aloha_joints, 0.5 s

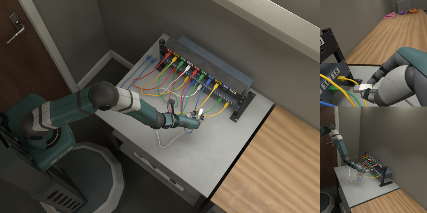R joints 33 53 104 -39 67, 642 -337 960, 80 14 -59, 17 -99 0, 2, tips 16 35 124, 16 59 126, 7 45 62. Torso joints 722. Base. Camera 129 -672 2480, 25 30 -92, 75 -66 -1
[0.580, 0.919, 1.820, -0.680, 1.163, 0.02, 0.016, 0.035, 0.124, 0.016, 0.059, 0.126, 0.007, 0.045, 0.062, 0.722, 0.000, 0.000, 0.000]

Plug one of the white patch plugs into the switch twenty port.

[0.498, 1.178, 1.443, -0.580, 1.176, 0.00, 0.017, 0.053, 0.117, 0.019, 0.041, 0.118, 0.007, 0.045, 0.062, 0.722, 0.000, 0.000, 0.000]
